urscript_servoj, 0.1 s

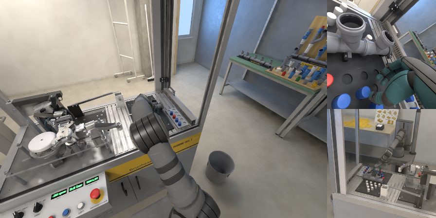R joints -24 38 -33 85 -15 41 65, 588 -79 43, -2 0 -100, 57 -82 -1, 25, tips 12 21 104, 18 58 105, 3 58 105. Torso joints 496. Base. Camera 16 123 619, 69 -33 -65, -43 -90 0
servoj([-0.4190, 0.6708, -0.5821, 1.4904, -0.2641, 0.7184, 1.1356])
rq_move(176)
set_thumb([0.012, 0.021, 0.104])
set_index([0.018, 0.058, 0.105])
set_middle([0.003, 0.058, 0.105])
set_torso([0.496])
set_base([0.000, 0.000, 0.0000])

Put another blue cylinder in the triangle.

servoj([-0.2712, 0.6544, -0.5547, 1.4551, -0.2271, 0.6843, 0.9947])
rq_move(175)
set_base([0.000, 0.000, 0.0001])
